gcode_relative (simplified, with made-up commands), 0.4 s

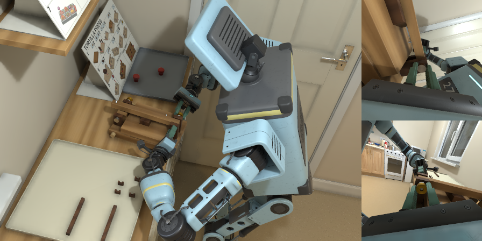R 324 -82 97, 15 99 -1, 87 -13 47, 25. L 339 15 97, -15 -99 0, -43 7 90, 21. Base. Camera 223 1234 1380, 5 -71 -71, -98 -17 10

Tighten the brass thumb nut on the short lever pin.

T1 G91 G1 X-0.5 Y0.4 Z0.2 A9.3 B47.6 C3.7 S22.7
T2 G91 G1 X0.2 Y-0.3 Z-0.4 A-9.3 B-47.4 C4.1 S18.1
